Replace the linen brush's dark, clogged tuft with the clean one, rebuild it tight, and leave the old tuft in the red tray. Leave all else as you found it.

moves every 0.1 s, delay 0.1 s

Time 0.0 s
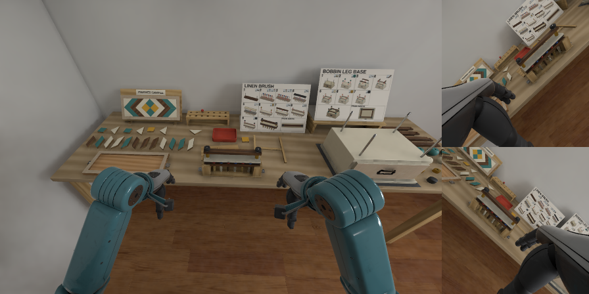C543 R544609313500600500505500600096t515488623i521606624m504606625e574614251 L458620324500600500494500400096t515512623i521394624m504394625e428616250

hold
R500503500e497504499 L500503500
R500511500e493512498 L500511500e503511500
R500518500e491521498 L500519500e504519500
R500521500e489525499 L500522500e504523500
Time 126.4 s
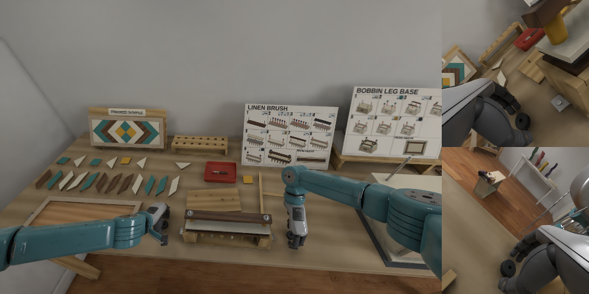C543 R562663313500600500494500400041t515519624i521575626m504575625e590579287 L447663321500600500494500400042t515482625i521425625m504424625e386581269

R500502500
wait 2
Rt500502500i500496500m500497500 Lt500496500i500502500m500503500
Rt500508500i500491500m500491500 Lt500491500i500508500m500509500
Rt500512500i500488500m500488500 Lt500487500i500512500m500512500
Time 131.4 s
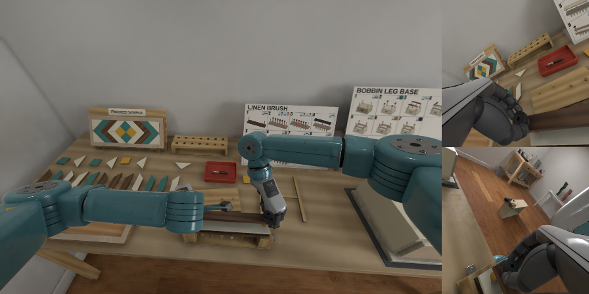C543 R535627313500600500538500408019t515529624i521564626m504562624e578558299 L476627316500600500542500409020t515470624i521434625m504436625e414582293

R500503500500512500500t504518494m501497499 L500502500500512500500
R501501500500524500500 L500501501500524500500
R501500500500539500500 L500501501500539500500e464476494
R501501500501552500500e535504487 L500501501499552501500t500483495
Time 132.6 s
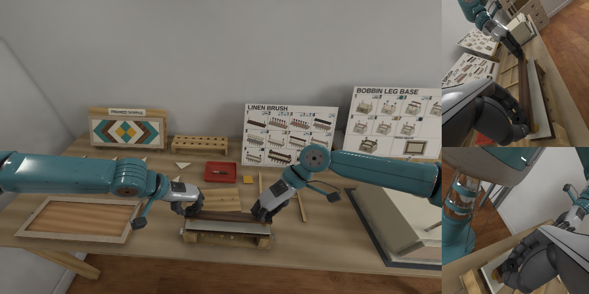C543 R535628313500600500404500472019t515529624i521564626m504562625e610561282 L476628316500600500405500468019t514470624i521435625m504437624e389553288

R501501499500532500500 L500501501500532501500e511502509
R501501499500535500500 L500501500500535500500
R501501499500536500500 L501501500499537500500
R500501498500537500500e510511483 L501501500499538500500
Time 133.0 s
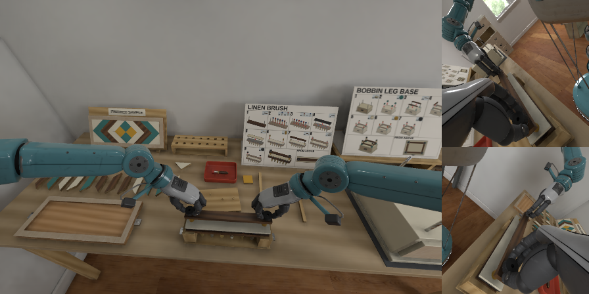C543 R535628313501600500402501520019t515529624i521564626m504562625e616558276 L476627316500600501401500516019t515470624i521435625m504437624e393551292

R500501498500539500500 L501501499499540500500
R500501498500540500500 L501501499499541500500
R500501499500545500500 L501501499499545500500
R500501499500551500500 L501501499500551501500e543502520
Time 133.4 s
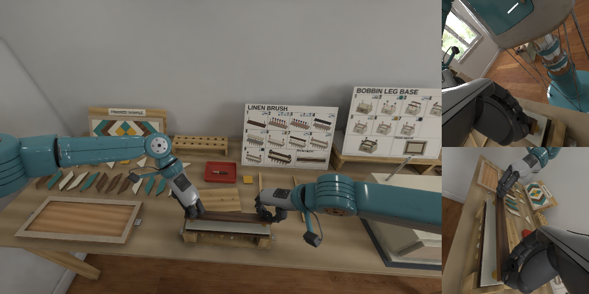C543 R535628313501600499428501570019t514529624i521564626m504562625e619565270 L476628316500600500426500568019t515470624i521435625m504437624e403556298

R500501499501556500500 L502501499500556501500
R500501499501558500500 L502501499500558501500e549498516
R499500499501559500500 L501501499500559501500
R499500499500559500500e447534519 L501501499500559501500e542494509
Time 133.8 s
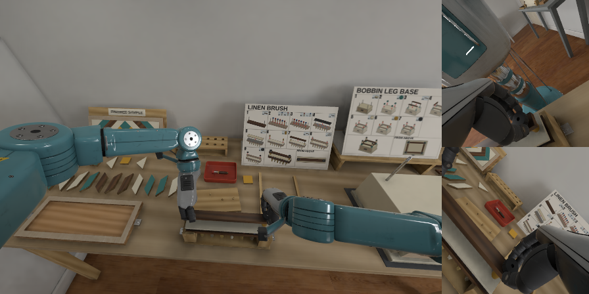C543 R535628313500600500502500600019t515529624i521564626m504562625e610578272 L476628316501600501498499600019t515471624i521435625m504437624e421556305

R499500499500547499500e457520518 L501500499499546501500
R499500499500524499500 L501500499499524501500
hold
hold
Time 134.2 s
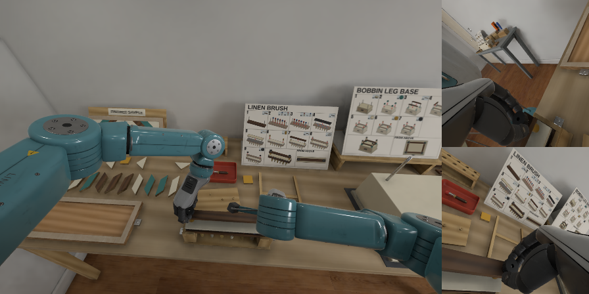C543 R535628313499600500552500585019t515529624i521564626m504562625e593588278 L476628316500600500549500587019t515471624i521435625m504437624e433554308

R499500499500496499500t504514496i500488496m500497499 L501501499500496500500t501487497i499508498m501503499
R499500499500491499500t501505499i500496499m500499500 L500501499500492500500t500496499i500503499m500501500
R499499499500486500500t500499500i500501500m500501500 L500500499500487500500t500501500i500499500m500499500
R499499500500480501500t499498500 L500499499500481500500t500501500
